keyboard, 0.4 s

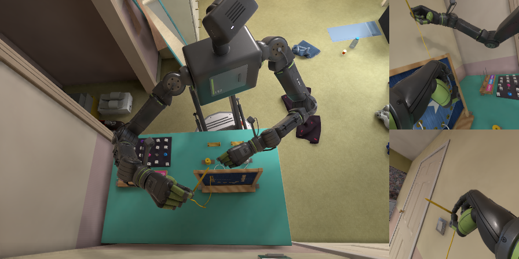R -92 646 88, 87 42 -27, 28 -86 -43, 0, tips 17 37 107, 19 52 109, 6 45 63, -10 43 56, -22 42 51. L -22 946 281, -73 67 -8, 54 65 53, 6, tips 18 -32 107, 18 -62 108, 7 -43 74, -10 -40 66, -21 -39 59. Base. Camera 1206, -13 91 41, 99 14 0

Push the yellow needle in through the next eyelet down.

R> d15 f92 s1 k4 q11 j6 L> a15 f5 s13 k14 e4 l5
